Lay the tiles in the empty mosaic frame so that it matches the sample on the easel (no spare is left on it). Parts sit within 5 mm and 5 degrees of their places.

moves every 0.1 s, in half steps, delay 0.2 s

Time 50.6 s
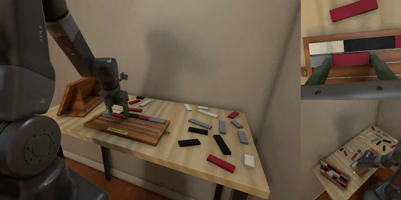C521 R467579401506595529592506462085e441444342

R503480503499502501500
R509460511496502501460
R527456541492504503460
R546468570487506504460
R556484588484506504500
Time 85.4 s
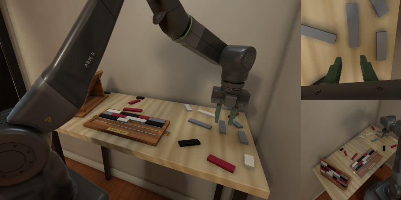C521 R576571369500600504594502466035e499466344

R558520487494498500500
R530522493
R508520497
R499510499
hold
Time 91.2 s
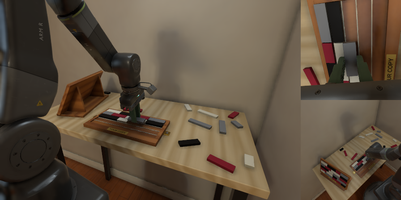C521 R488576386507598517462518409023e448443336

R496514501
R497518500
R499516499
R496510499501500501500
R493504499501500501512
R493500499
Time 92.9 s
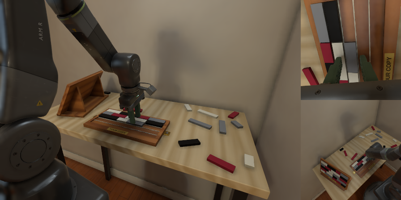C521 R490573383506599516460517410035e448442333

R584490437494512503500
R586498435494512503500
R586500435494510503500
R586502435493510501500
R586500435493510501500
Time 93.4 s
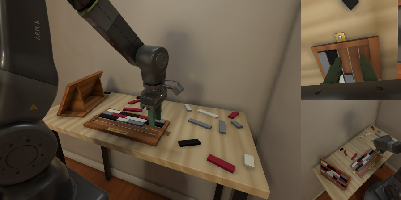C521 R510570368504599512451512414035e454442330

R587500434493512501500
R587500434493512501500
R586502435493510501500
R586502435493510501500
R586502435493510501500
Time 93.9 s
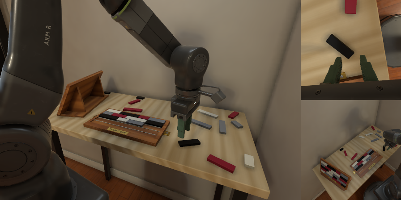C521 R533570351502600506443506418035e467446330

R581506437496510501500
R567514448496510501500
R549522461494508500500
R525524480
R507522493499502499500
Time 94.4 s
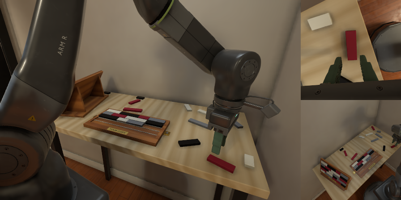C521 R554573336500600502435501424035e484452328

R499512499499502499500
hold
hold
hold
hold
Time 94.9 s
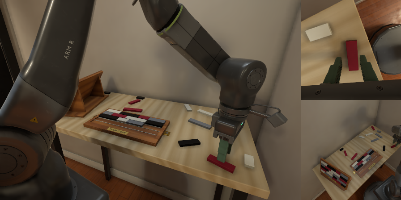C521 R556577334500600500434500425035e489454328

R497498500
R494498500
hold
R497498500
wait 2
R494516500
R492532500
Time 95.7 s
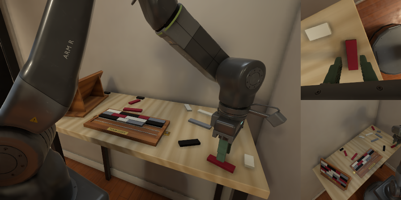C521 R556576334500600500434500425035e488454328

R494530500
R497516500
R497506500
hold
hold
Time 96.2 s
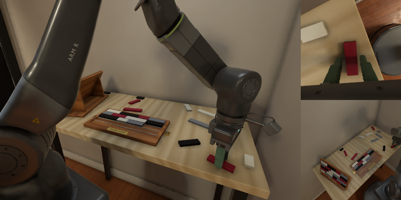C521 R555582334500600500434500425035e491456329

R499498499501500501479
R499500499
hold
hold
hold
hold
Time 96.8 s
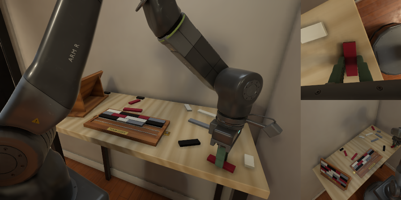C521 R555583334500600501434500425023e492457329

R496478501
R489456509501496499500
R466442529504492496500
R440446550506488497500
R423462567507486496500
R417484573508486497500
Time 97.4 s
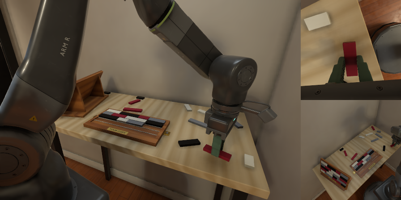C521 R549572340502600503438503422023e480450328

R413496575508486497500
R413498575508486497500
R412498576507484496500
R412498576507486496500
R412500576507486496500
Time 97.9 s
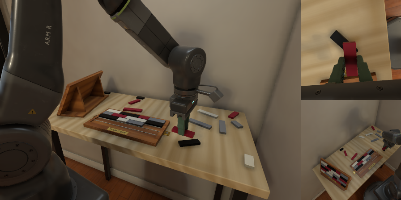C521 R526570360505599510450511414023e464445331

R416504575508486497500
R427510563507488499500
R445516547506490497500
R469520529504494499500
R487522510503496500500
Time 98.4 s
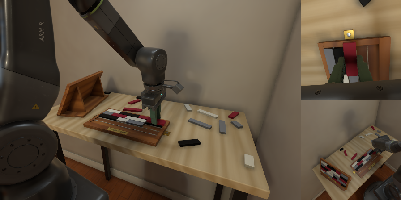C521 R507572376507599515459516410023e455443333

R499514501
hold
hold
hold
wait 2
R500500500
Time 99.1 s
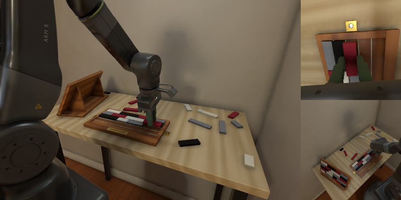C521 R505575379507598517462518409023e455444336

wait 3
R499508499
R496516499
R496518499
R497514500
R497508497
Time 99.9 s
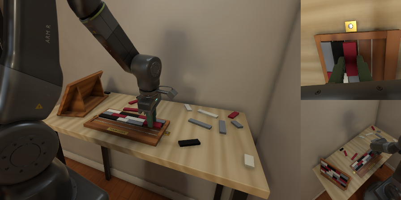C521 R505577379507598517462518409023e456445337

R496504496500500500512
hold
hold
hold
hold
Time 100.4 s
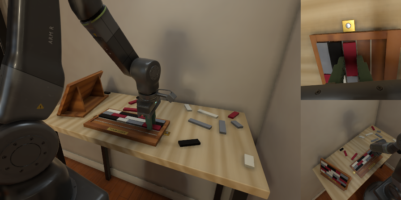C521 R504580378507598517462518409023e457445339

hold
hold
hold
R500480503499494499500
R496460513499488499500
R482454544494474497500
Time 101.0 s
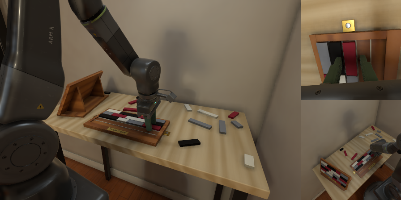C521 R504578379507598517463518409035e457445338

R473462577493462496500
R466478598491456497500
R464492602491456497500
R463500604491454497500
R463500604493454499500
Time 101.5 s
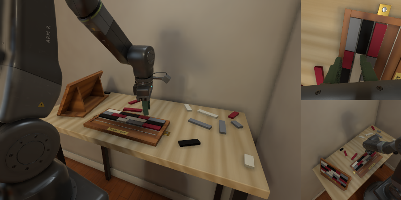C521 R497570399505599512496512401035e452446343

R463500604493456499500
R464500602493456499500
R464498602494454500500
R464498602494454500500
R464502602493456501500
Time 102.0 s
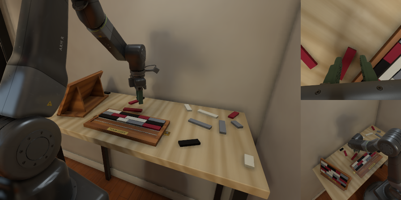C521 R489571424503600506533505406035e451451358

R466506598494456503500
R471512581496462501500
R479520558497470500500
R488524533499480501500
R496522510500488503500
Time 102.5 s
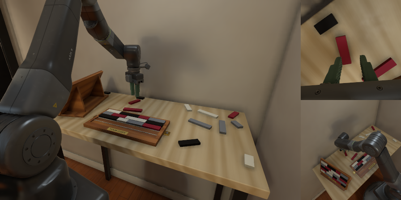C521 R480573449501600501567500425035e449462376

R499512499501494501500
hold
hold
R501498499500500500500
hold
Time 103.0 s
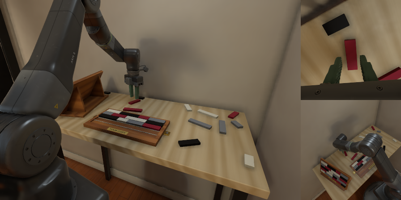C521 R479577452500600501573501431035e449466381

R500500497
R500516497
R499530496
R499528496
R500516497
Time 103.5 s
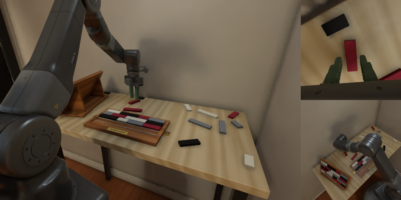C521 R479579452500600500573501431035e449467381

hold
hold
R500498497500500500479
R500500497
hold
hold
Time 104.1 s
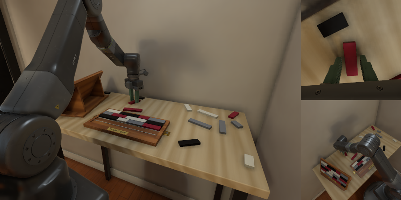C521 R479583452500600500573500431035e450469383

hold
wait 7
R500476494501506499500
R496456487501514499500
R483444461504530499500
R470446434507546499500
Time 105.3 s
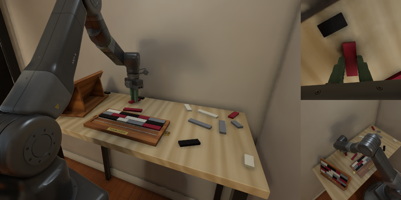C521 R479580451500600501570500429023e449468382

R458460411508552500500
R452482403508552500500
R452496400507552501500
R452498400507552501500
R452498400509552503500
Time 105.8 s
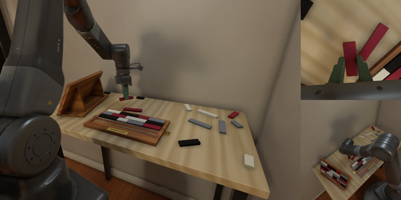C521 R468570429503600508530506405023e442451359

R452498400509552503500
R452500400510552504500
R454502404510552504500
R461508417507544504500
R470516437507536504500
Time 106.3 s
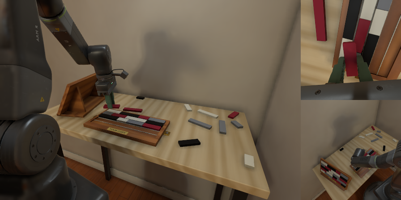C521 R455571402506599514482515403023e436442337

R484522465506526503500
R494522486503516503500
hold
R500504500
hold
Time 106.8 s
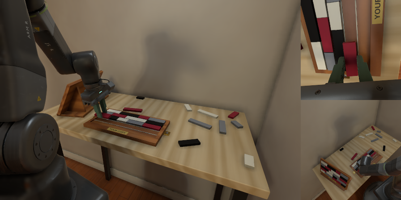C521 R451575394507598517462518409023e434442333

hold
hold
hold
R501500501
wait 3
R500508500
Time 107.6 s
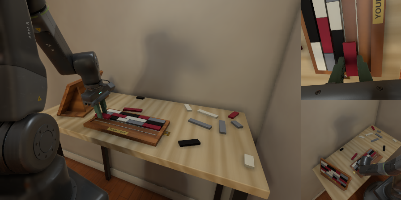C521 R451576394507598517462518409023e434442334

R500516500
R500518500
R499516499
R496510499
R494504497500500500512
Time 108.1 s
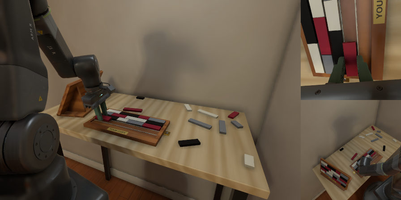C521 R451579394507598517462518409023e434442337

hold
hold
hold
hold
hold
